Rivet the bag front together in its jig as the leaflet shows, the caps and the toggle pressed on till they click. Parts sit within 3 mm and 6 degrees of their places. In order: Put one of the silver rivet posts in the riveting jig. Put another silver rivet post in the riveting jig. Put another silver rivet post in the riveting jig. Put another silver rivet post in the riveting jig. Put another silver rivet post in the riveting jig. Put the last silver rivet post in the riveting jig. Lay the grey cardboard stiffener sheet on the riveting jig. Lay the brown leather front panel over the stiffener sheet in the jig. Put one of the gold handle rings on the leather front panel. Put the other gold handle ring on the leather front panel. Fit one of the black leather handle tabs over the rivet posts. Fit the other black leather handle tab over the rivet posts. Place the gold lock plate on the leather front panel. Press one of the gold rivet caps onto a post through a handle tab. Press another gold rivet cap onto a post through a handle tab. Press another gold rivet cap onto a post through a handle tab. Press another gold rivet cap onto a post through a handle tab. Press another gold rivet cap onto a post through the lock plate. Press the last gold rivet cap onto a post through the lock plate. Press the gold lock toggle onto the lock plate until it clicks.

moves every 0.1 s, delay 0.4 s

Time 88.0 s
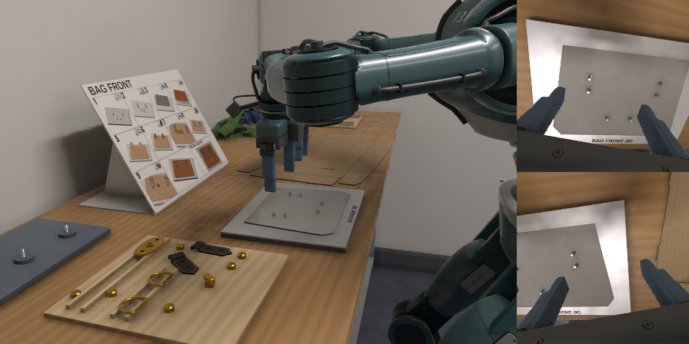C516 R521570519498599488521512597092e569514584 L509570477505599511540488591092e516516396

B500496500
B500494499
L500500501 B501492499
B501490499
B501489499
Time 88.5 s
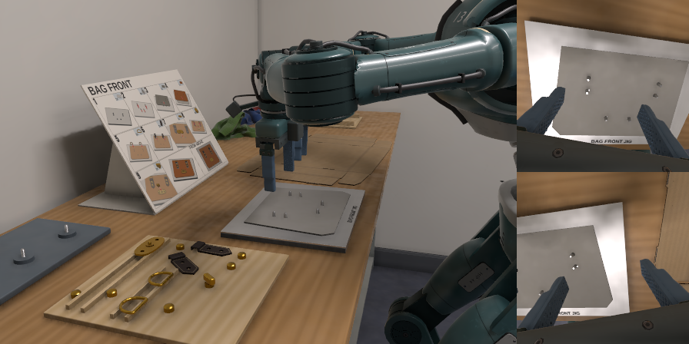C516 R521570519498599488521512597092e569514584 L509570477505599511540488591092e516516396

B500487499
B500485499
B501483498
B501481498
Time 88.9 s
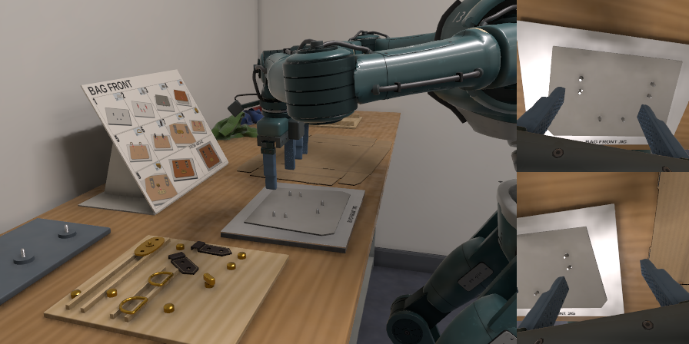C516 R522570523498599488521512597092e570514587 L510570481505599511540488591092e517516400

B501479498
B501477498
B501476497
B501474497
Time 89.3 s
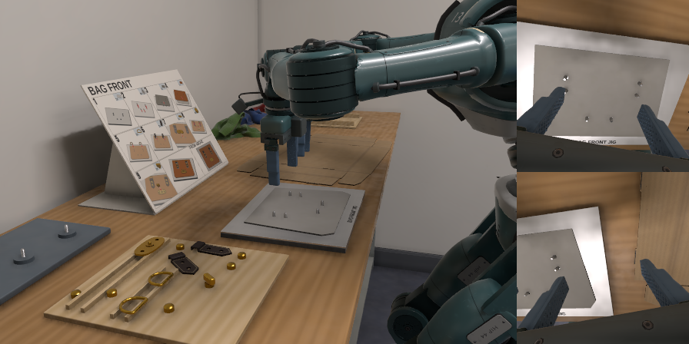C516 R524570529498599488522512597092e572514593 L511570487505599511541488590092e518516406

B501473497
B502471498
B502470497
B502469497
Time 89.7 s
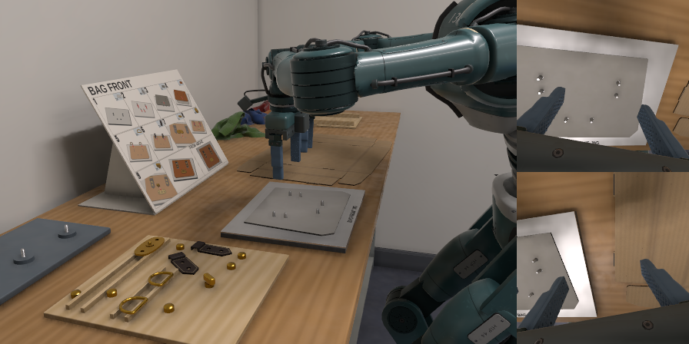C516 R526570539498599488522512597092e576514603 L514570497505599511541488590092e520516416

B501468497
B501466497
B502465497
B502464496
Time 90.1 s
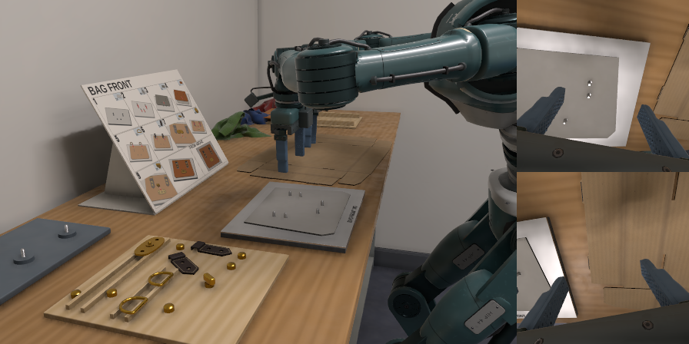C516 R530570551498599489523512597092e580514615 L517570510505599511542488590092e523516429

B502463496
B502461496
B502461497
B502460496
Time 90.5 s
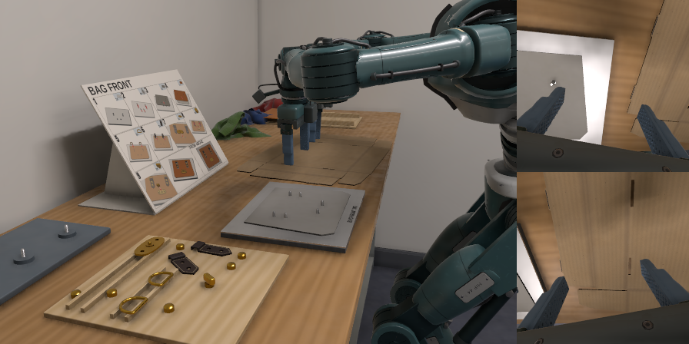C516 R535570566498599489524512596092e585514629 L521570524505599511543488589092e526516443

B501460496
B501460496
B502459496
B502458496
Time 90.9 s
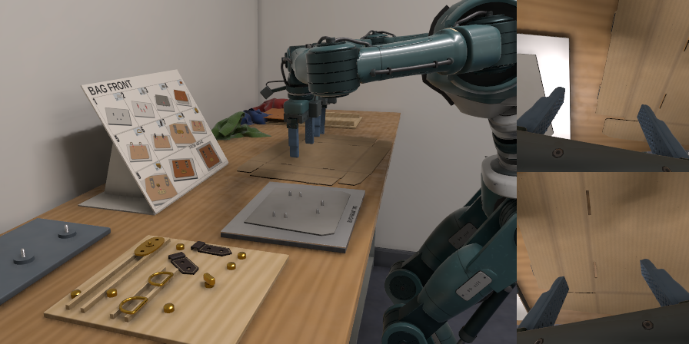C516 R540570583497599488525512596092e590514645 L526570541505599511544488589092e530516460

B502458496
B502458496
B502458496
B502458496
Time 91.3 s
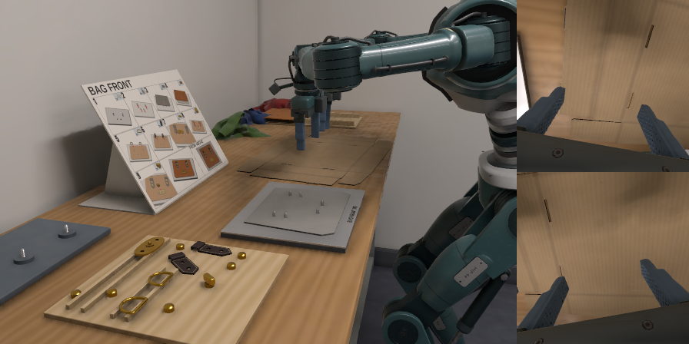C516 R546570600497599489526512596092e597514662 L531570559505599511545488588092e534516477

B502458496
B502459496
R500500500 B502459496
B502459496
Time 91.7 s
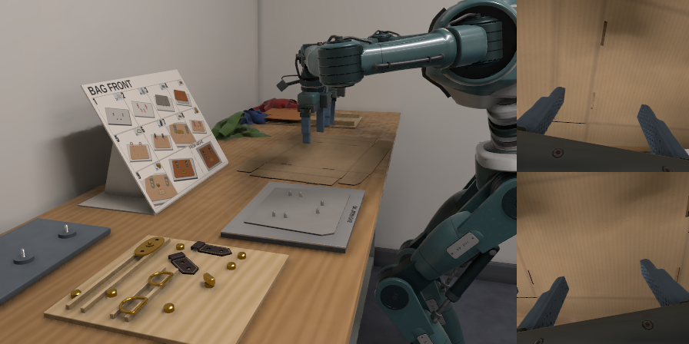C516 R552570618497599489527512595092e604514680 L537570577506599511546488588092e539516496

B502460496
B502461496
B502461496
B502462496
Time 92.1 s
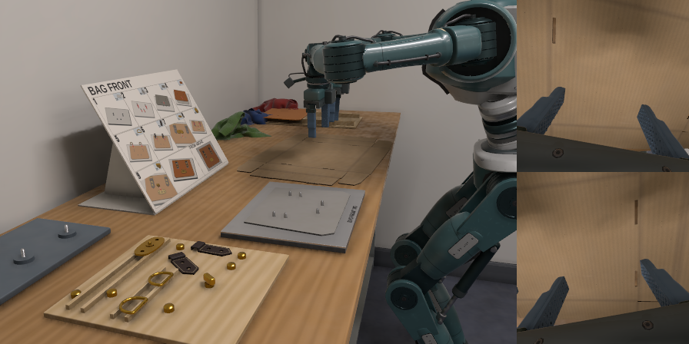C516 R558570636497599489529512595092e611514697 L543570595506599511547488587092e544516514

B502462496
B501463497
B501464497
B502466497
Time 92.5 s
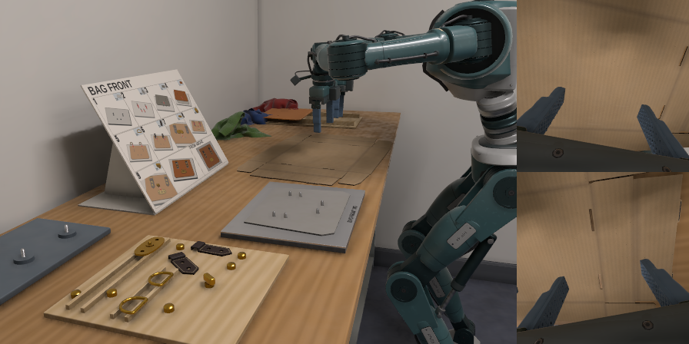C516 R564570653497599489530512595092e618514713 L548570612506599511548488587092e548516531

B502467496
B501469497
B501470497
B502471497
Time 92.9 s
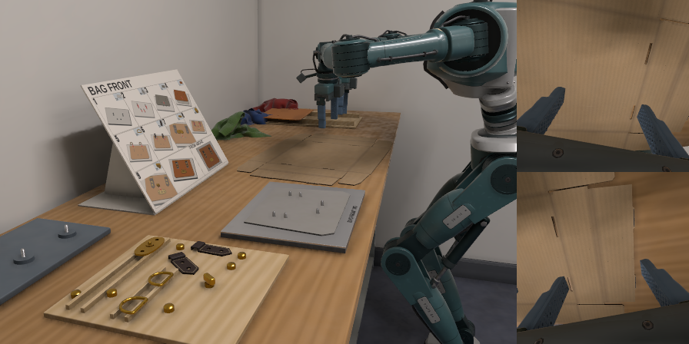C516 R570570669497599489531512594092e625514729 L554570628506599511549488586092e553516547

B502472497
B501474498
B501475498
B501477498
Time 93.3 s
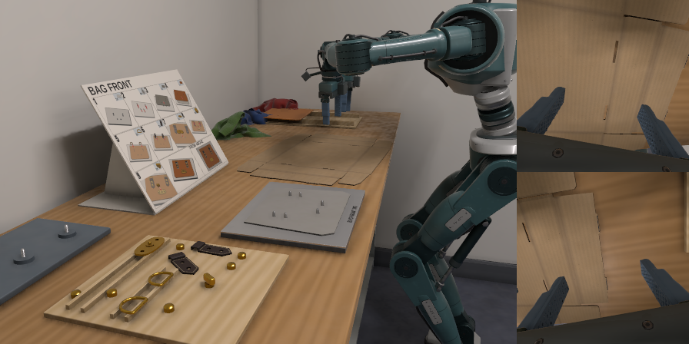C516 R576570683497599489532512594092e630514742 L559570642506599511550488586092e557516561

B501479498
B501481498
B501482498
B501484498
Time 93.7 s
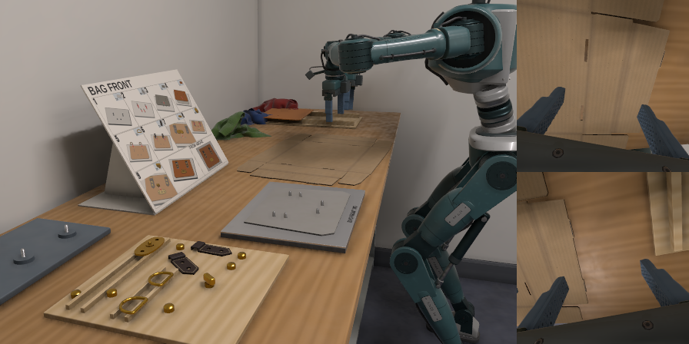C516 R580570694497599489532512594092e635514753 L563570653506599511550488585092e561516572

B501486498
B500488499
B500490499
B500492499
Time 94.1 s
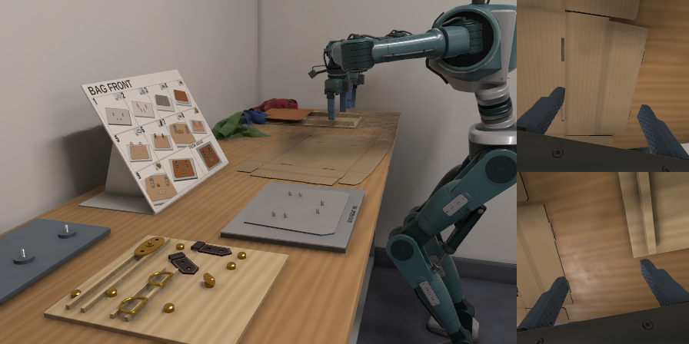C516 R583570702497599489533512594092e639514761 L566570662506599511551488585092e563516581

B501494499
B500495500
hold
hold
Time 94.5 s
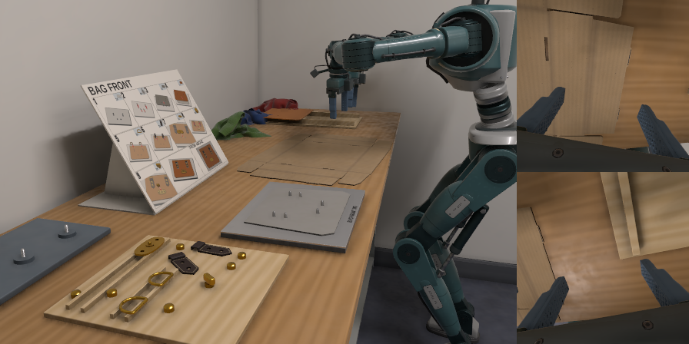C516 R586570708496599489533512594092e641514766 L568570667506599511551488585092e565516586

hold
hold
hold
R495501511501500503500 L496501511501499502500
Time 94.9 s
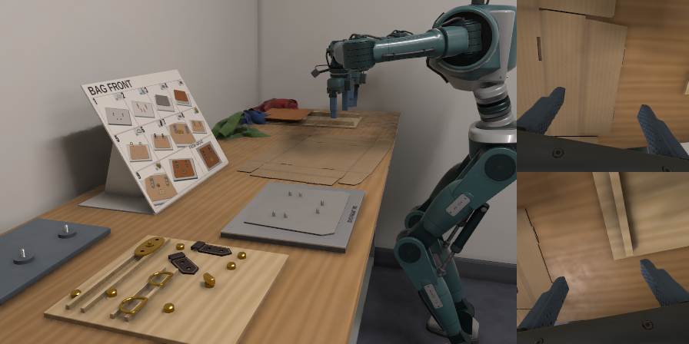C516 R586570710496599489533512594092e642514768 L569570669506599510551488585092e566516588

R489501524501500505500 L491502522503498505500
R485502537502499507500 L486502533504497507500
R481503544503499510500 L483502540506496508500
R479503548503499511500 L481503546507496509500
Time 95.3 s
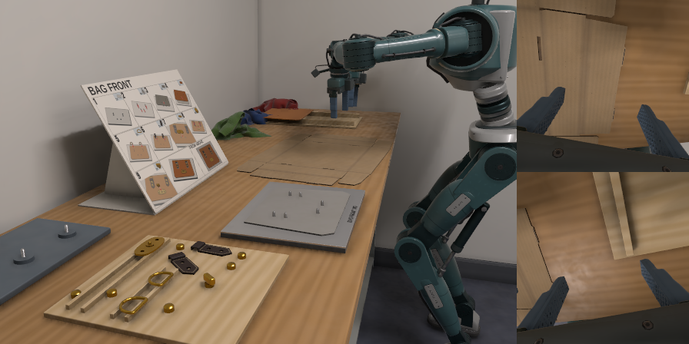C516 R586570709496599489533512594092e642514768 L569570669506599511551488585092e566516588

R478503550502499511500 L480503548506496510500
R477503551503499512500 L479502549506495511500
R477503552503499512500 L479502550507495511500e504500538
R477502551503499512500 L479502549507496511500e506499538
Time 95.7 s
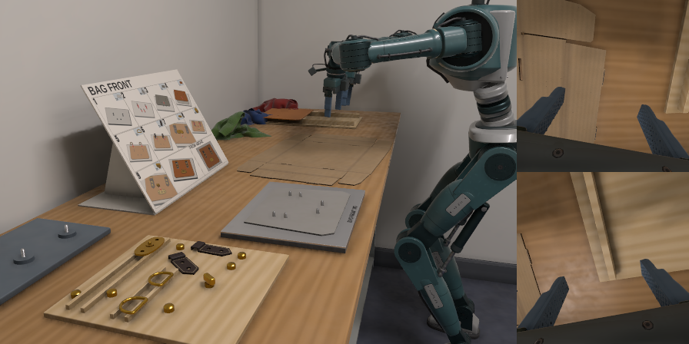C516 R580571723486599492531512594092e649514772 L564571682497599516549487586092e565517598

R478502550502499512500 L479501548506496511500
R479502549502499511500 L481502545506496511500
R480501546502499511500 L483502541506496510500
R483501539502500510500 L484501535505496508500
